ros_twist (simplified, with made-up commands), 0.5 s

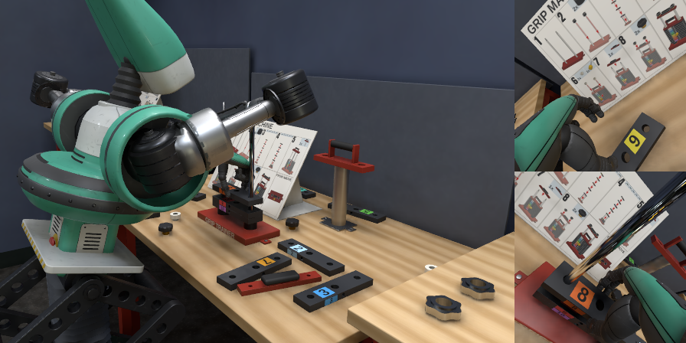R 436 71 109, 5 -7 -100, 100 5 4, 42, tips 16 22 124, 23 79 125, 6 79 125, -10 43 56, -22 42 51. L 462 423 92, 0 0 -100, -100 -1 0, 64, tips 15 -7 124, 24 -86 125, 6 -87 125, -10 -40 66, -21 -39 59. Base. Camera -218 -937 483, 57 78 -25, 81 -58 2

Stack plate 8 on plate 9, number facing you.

right_twist: {linear: {x: 0.000, y: 0.000, z: -0.039}, angular: {x: 0.00, y: 0.01, z: 0.00}}
right_gripper: {position: 0.039}
right_thumb: {thumb_x: -0.007, thumb_y: -0.068, thumb_z: 0.024}
right_index: {index_x: 0.002, index_y: 0.040, index_z: 0.007}
right_middle: {middle_x: 0.000, middle_y: 0.037, middle_z: 0.010}
right_ring: {ring_x: 0.000, ring_y: 0.000, ring_z: 0.000}
right_little: {little_x: 0.000, little_y: 0.000, little_z: 0.000}
left_twist: {linear: {x: 0.000, y: 0.000, z: 0.000}, angular: {x: 0.00, y: 0.00, z: 0.00}}
left_gripper: {position: 0.064}
left_thumb: {thumb_x: 0.000, thumb_y: 0.000, thumb_z: 0.000}
left_index: {index_x: 0.000, index_y: 0.000, index_z: 0.000}
left_middle: {middle_x: 0.000, middle_y: 0.000, middle_z: 0.000}
left_ring: {ring_x: 0.000, ring_y: 0.000, ring_z: 0.000}
left_little: {little_x: 0.000, little_y: 0.000, little_z: 0.000}
cmd_vel: {linear: {x: 0.000, y: 0.000}, angular: {z: 0.000}}
